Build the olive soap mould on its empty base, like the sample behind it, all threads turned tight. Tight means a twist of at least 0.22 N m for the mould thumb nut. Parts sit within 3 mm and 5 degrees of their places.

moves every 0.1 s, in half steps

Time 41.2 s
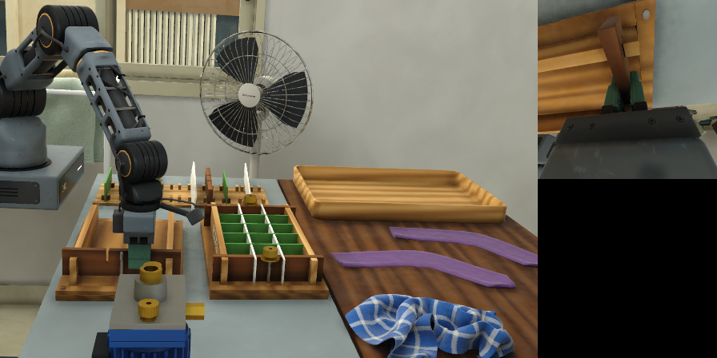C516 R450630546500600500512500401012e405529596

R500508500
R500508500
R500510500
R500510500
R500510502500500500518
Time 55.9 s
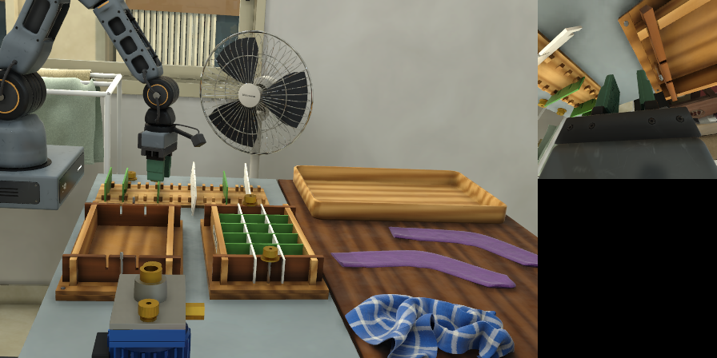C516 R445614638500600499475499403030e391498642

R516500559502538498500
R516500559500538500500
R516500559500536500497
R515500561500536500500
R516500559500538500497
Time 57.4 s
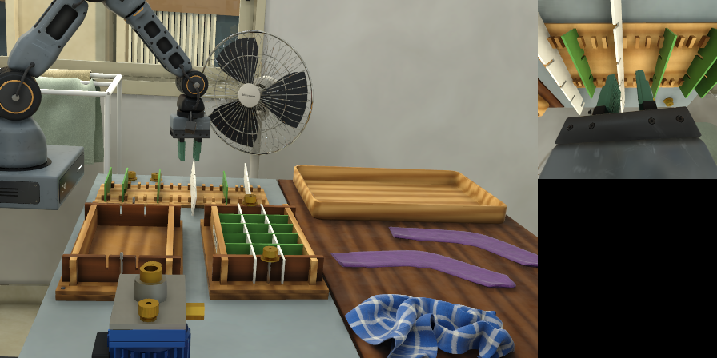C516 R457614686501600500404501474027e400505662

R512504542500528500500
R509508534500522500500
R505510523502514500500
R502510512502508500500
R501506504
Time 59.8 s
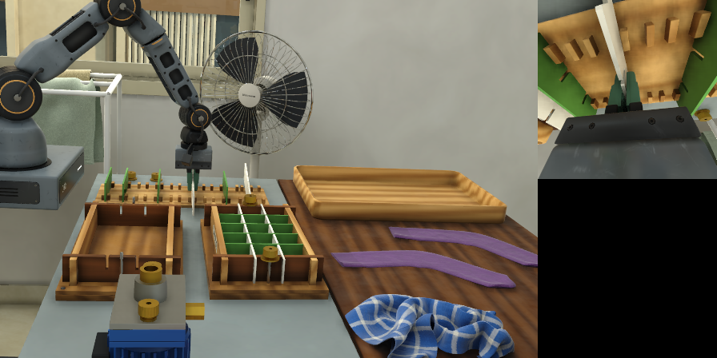C516 R459636693501600501401501488003e413518671

R500476500
R500454500
R498432498
R499414494
R498408486
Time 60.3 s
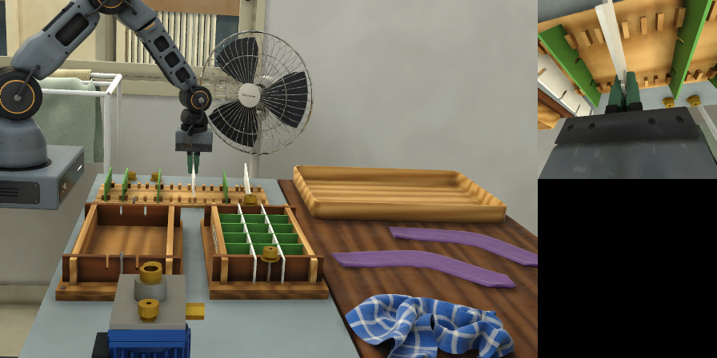C516 R459622692501600501401501488003e406510667

R495424465
R490446440
R490470416
R488490399
R487500395
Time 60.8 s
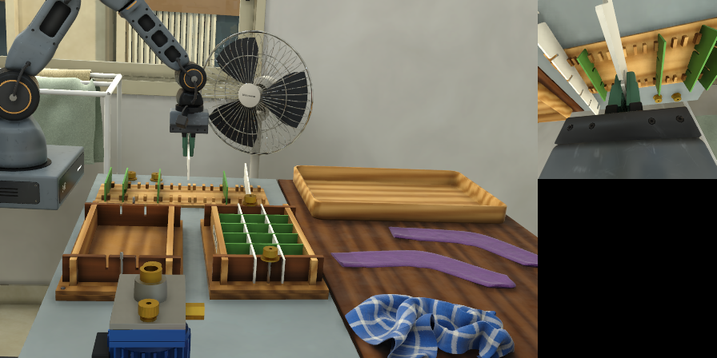C516 R457609675501600501401501488003e397501657

R487500395
R485500393
R487502393
R487502393
R487500395
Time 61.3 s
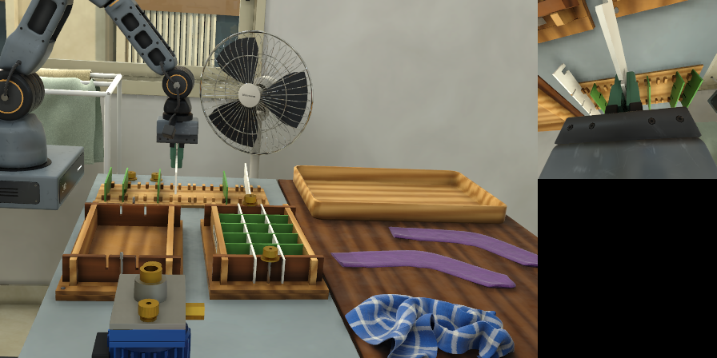C516 R453609646501600501401501489003e393499646

R487500395
R487500395
R487500393
R487500391
R487502393
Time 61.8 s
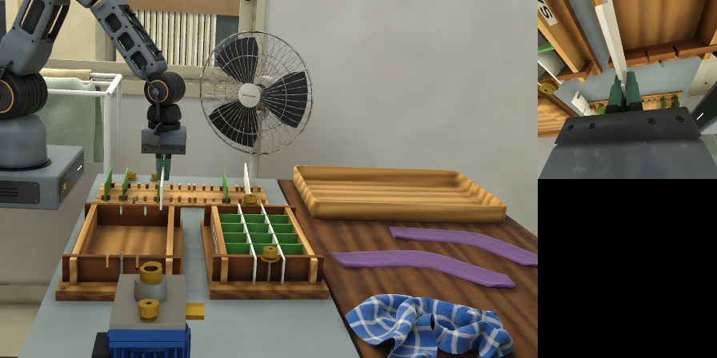C516 R450609620501600501401501489003e392499636

R487502395
R487500393
R487502395
R489510407
R493520424
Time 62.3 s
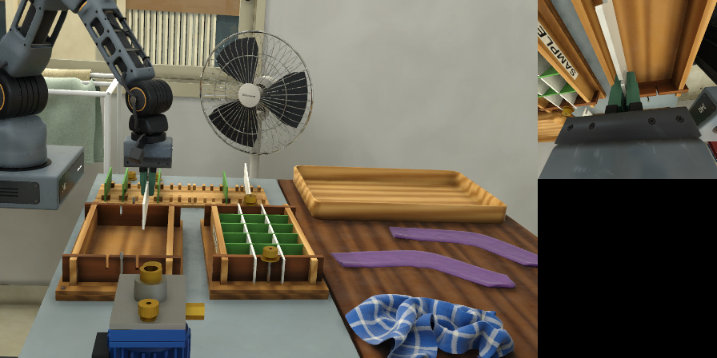C516 R446609593501600501401501489003e393502624

R495534449
R498544473
R499538492
R500524498
R500512500
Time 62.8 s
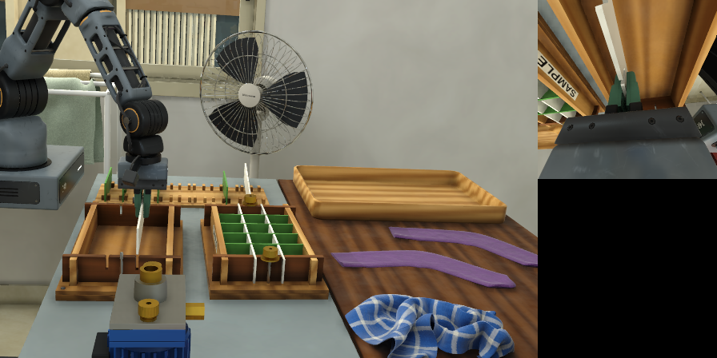C516 R445618583501600500401501488003e398507618

hold
hold
hold
R500500502
R498502502
R498506502
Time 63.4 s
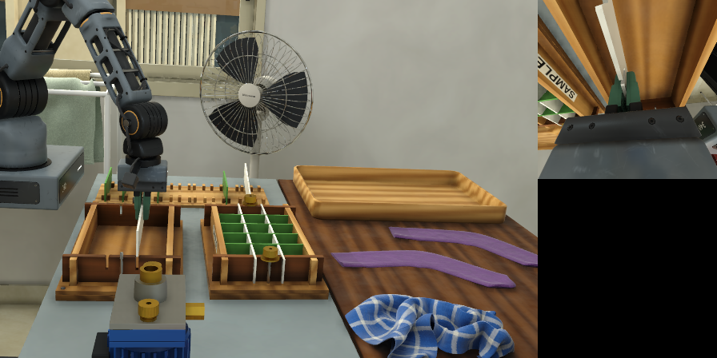C516 R445619583501600500401501488003e398507618

R500508502
R500510500
R500510500
R500510500
R500510500
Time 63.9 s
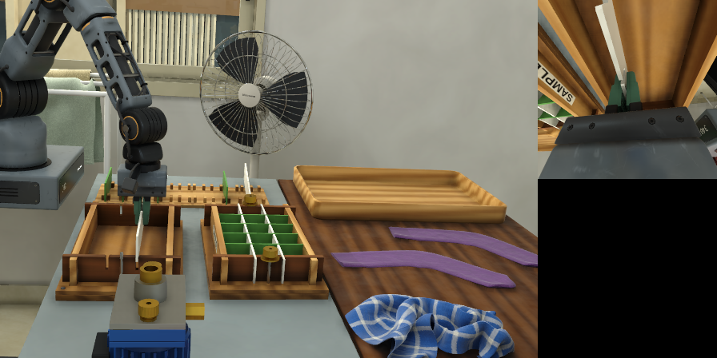C516 R445622584501600500401501488003e399508617

R500510500
R500510500
R500510500
R500510500
R500510500
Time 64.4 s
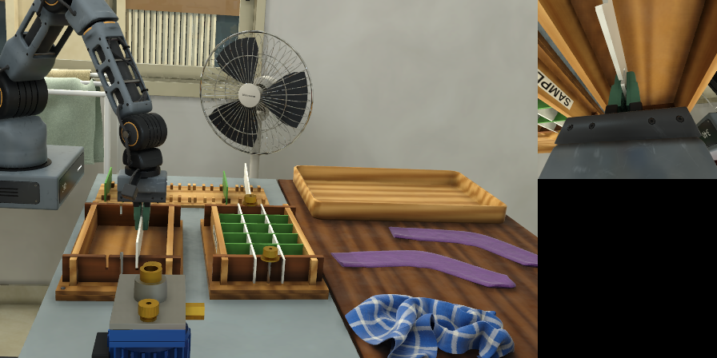C516 R445625584501600500401501488003e400510616

R500510500
R500510500
R500510500
R500510500
R500510500
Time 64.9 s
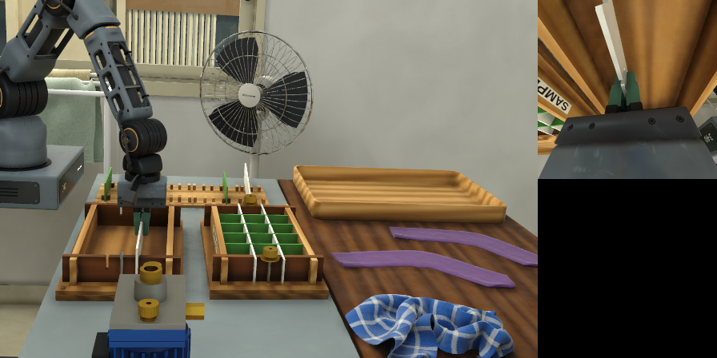C516 R445628583501600500401501488003e402511615

R500510500
R500510500
R500510500
R500510500
R500510500
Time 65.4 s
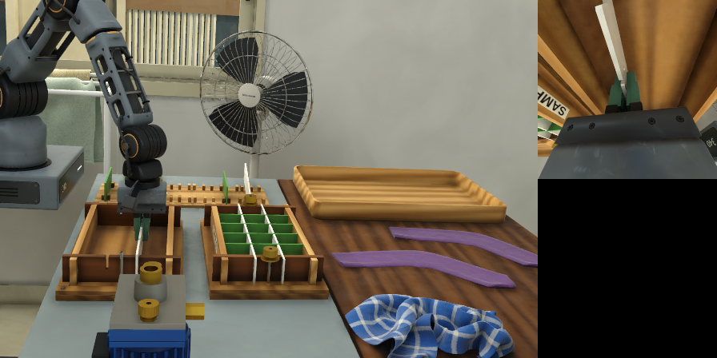C516 R445631584501600500401501488003e403513614

R500510500
R500510500
R500510500
R500508500500500500519
hold
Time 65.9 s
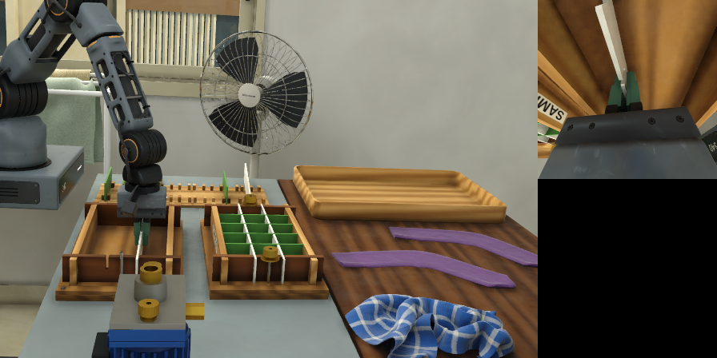C516 R445633583501600500401501488003e404514613

R500502500
R500500500
hold
hold
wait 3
R500490500
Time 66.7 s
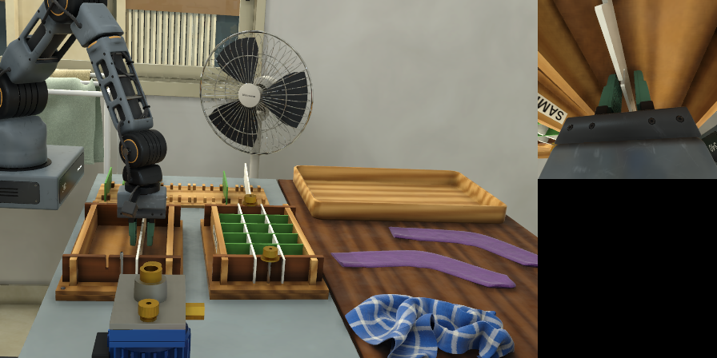C516 R445633583501600500401501488022e404514613

R500474500
R500452500
R502434502
R506428515
R514434532
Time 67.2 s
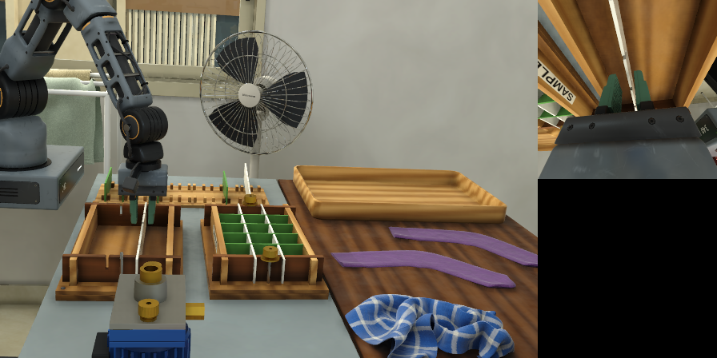C516 R445620585501600500401501488022e398507618

R526458558
R537482580
R541496593
R543498597500502502500
R544500599
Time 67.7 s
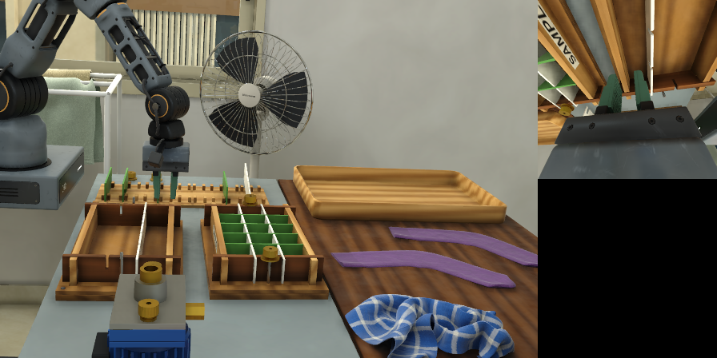C516 R455614606500600500401500489022e399504629

R544502599
R545502597502502498500
R545500597
R545500597
R543500597
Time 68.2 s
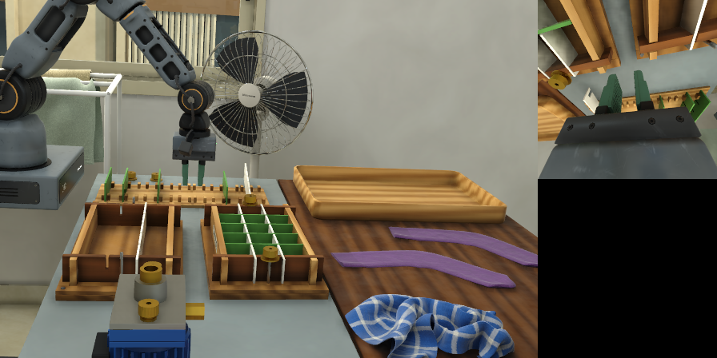C516 R467614633500600500400500490022e405506640

R545500597
R544500599500502500500
R544500599
R543500597
R543500595
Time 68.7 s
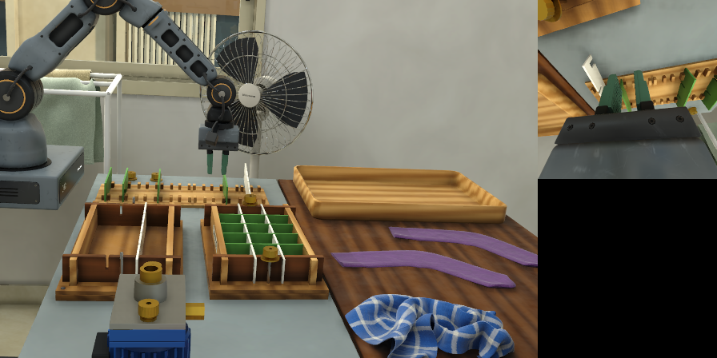C516 R478614660500600500400500491022e412512652

R543500595502502500500
R545500597
R543500597
R541500593
R538502586500502498500
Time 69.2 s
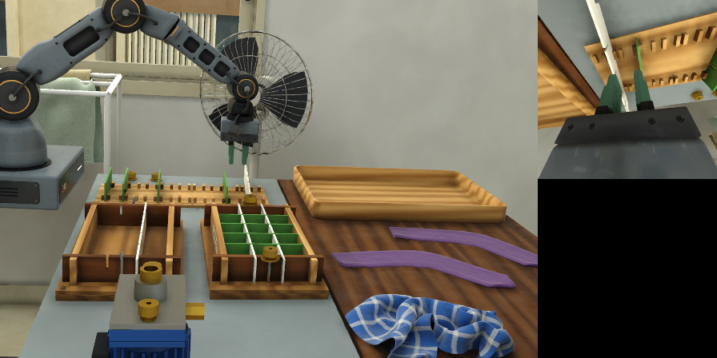C516 R490614686500600500400500492022e419522664

R530506569
R523508552
R516510533
R508512517
R503508507
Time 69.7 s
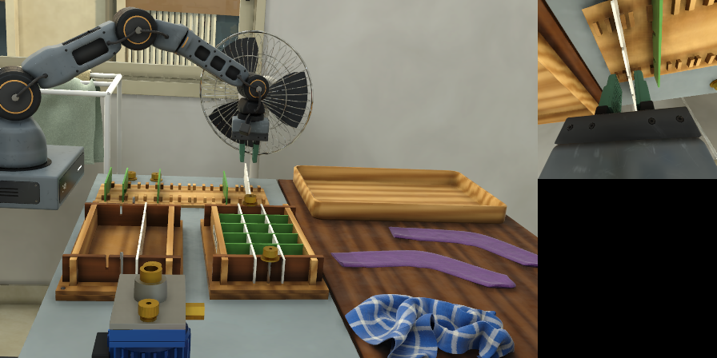C516 R496616699500600500400500493022e423531671

hold
hold
hold
hold
R500512500
R500526498
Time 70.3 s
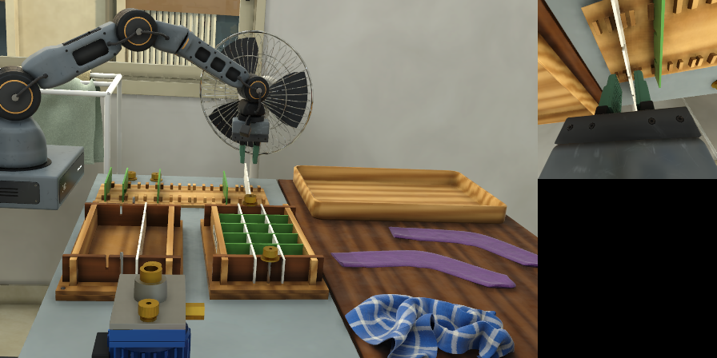C516 R496617699500600501400500493022e424532671

R500548498
R500564498
R502568500
R502560500500500500478
R500542498
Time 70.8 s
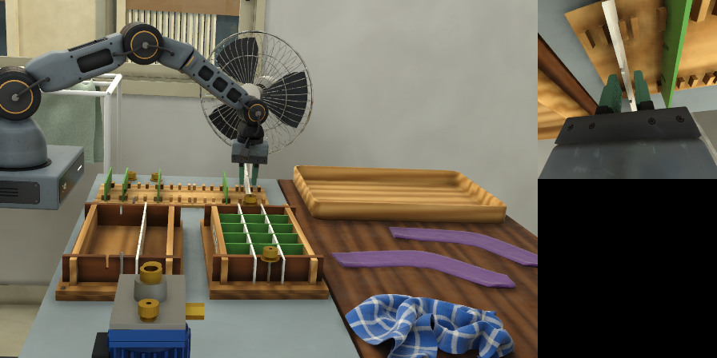C516 R496633698500600500400500493022e428540672

R500526498
hold
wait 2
R500500500
hold
hold
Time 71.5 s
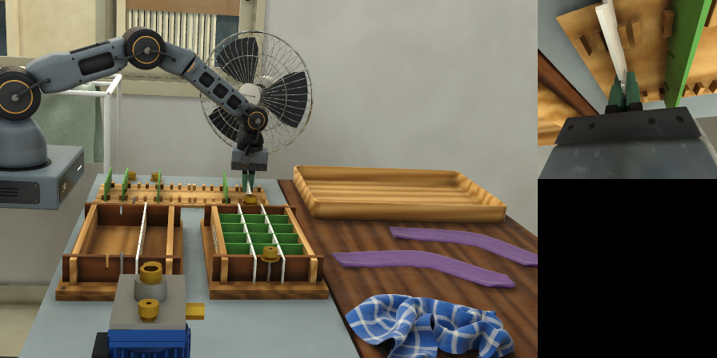C516 R496636698500600500400500493003e428542672

R500488500
R500474500
R500454500
R498434500
R497414495
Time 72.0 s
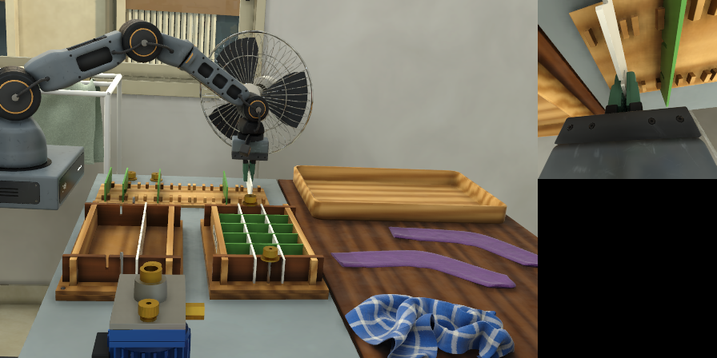C516 R496627698500600501400500493003e426537671

R494408487
R483424467
R469444447
R458470425
R452488412
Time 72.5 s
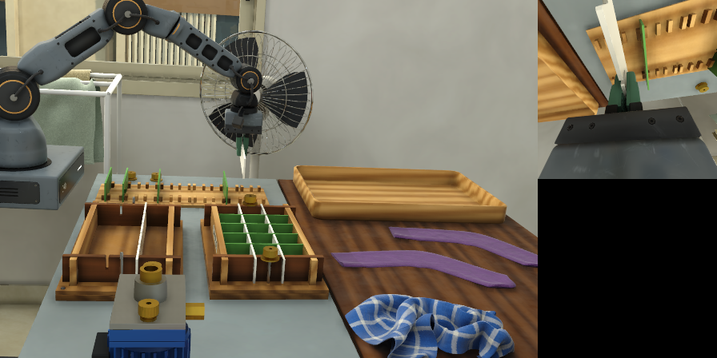C516 R490609687501600501400501493003e418520664

R451500408
R449500406500498502500
R449500408
R451500408
R449500408
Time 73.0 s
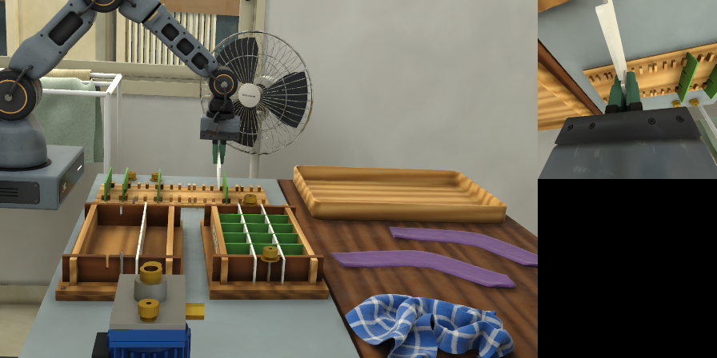C516 R476609662500600501400500492003e409509652

R449500408498498500500
R449500408
R451500408
R451500408
R449500406500498500500
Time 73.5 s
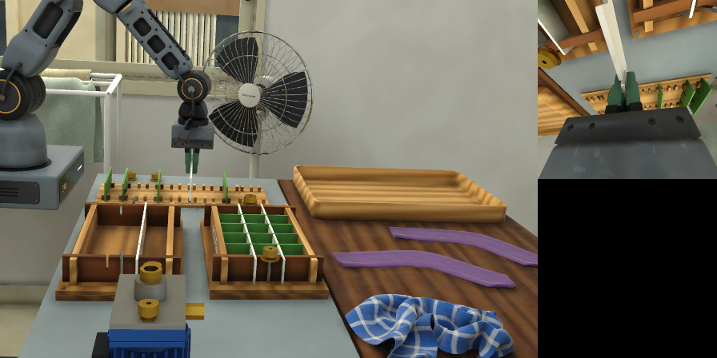C516 R462609637501600500400501491003e399502642

R449498408
R449498408
R451500408
R451500408
R449500406500498502500
